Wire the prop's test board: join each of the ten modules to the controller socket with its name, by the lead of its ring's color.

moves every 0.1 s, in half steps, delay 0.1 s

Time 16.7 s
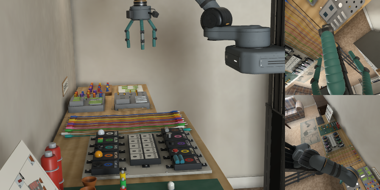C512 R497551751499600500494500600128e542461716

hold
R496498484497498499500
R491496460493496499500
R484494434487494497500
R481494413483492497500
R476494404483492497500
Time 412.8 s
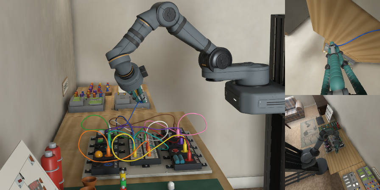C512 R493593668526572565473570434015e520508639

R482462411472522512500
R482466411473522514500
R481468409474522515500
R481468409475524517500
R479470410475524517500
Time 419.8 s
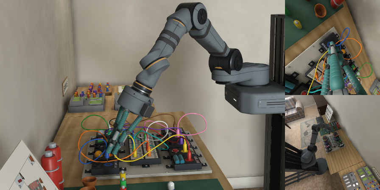C512 R471609557450586488416449481015e539511602

R502512499
R500510500
R500510500
R500510500
R500510500
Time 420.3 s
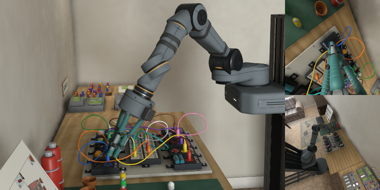C512 R471612557450586488416449481015e539513601

R500512500
hold
hold
hold
R500510500
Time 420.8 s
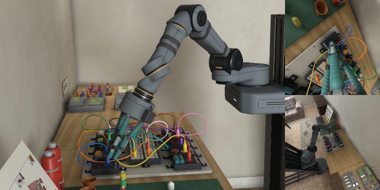C512 R471613557450586488416449481015e538513600

R500516500
R500520500
R500524500
R500528500
R500528500
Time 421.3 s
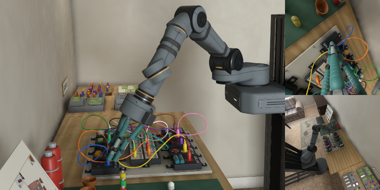C512 R471615557449585488417448481015e538514599

R498530501
hold
hold
R500514500
R500500500
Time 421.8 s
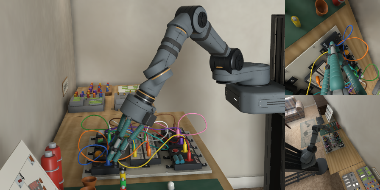C512 R471615557449585488417448481015e538514600

R500496500
hold
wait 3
R501494502
hold
hold
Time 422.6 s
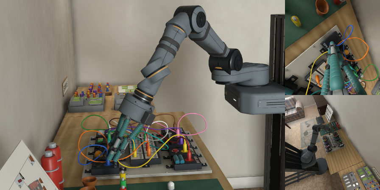C512 R471615557451586488416450481015e538514600

R501494502500500500510
R501494502500500500508
hold
hold
R500502500
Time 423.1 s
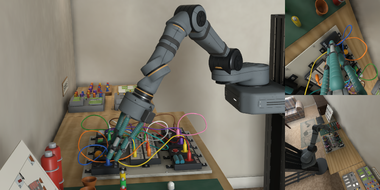C512 R471614557451586488416449481023e538513600

hold
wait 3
R500502500
R500504500
hold
hold
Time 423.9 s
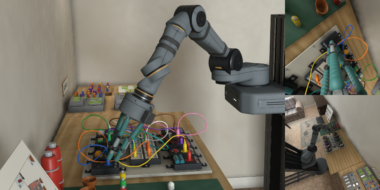C512 R471614557451586488416450481023e538514600

hold
R513480503
R526456507
R539434510
R545424513502500499500
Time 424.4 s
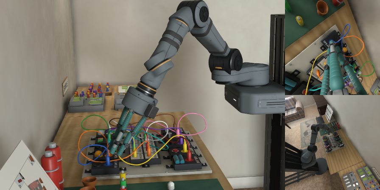C512 R476606558451586488416449481023e543507604

R551426521503498496500
R553432534503494492540
R554442549504490487540
R553452560506488481540
R554460567509484478540
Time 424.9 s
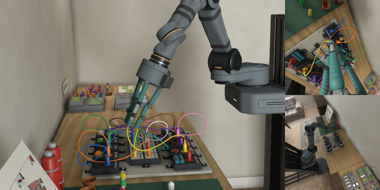C512 R490588569459590487414457473035e553493619

R554464571510482475540
R555466573510482475540
R554468571511482477540
R553468569511482478540
R551468566510484479540
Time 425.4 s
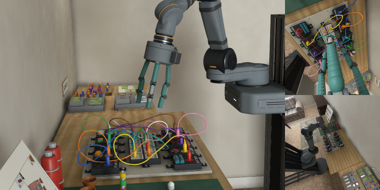C512 R505578589479597490414477455079e558487637

R543472559509486482540
R535478547510488484540
R525486532507492487500
R514492520504496491500
R507496510
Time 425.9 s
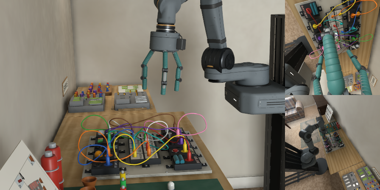C512 R513572600492599494416490446124e561486644

R502500504502498499500
hold
R500500500
hold
hold
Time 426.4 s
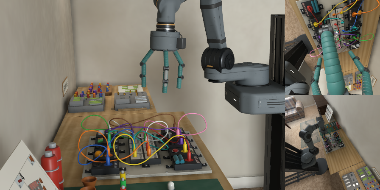C512 R514572600492600495417491446128e561486644

hold
hold
hold
hold
hold
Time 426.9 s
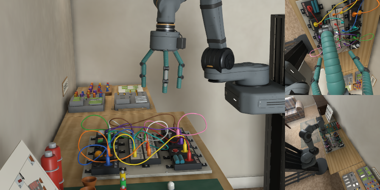C512 R514572600492600495417491446128e561486644

done
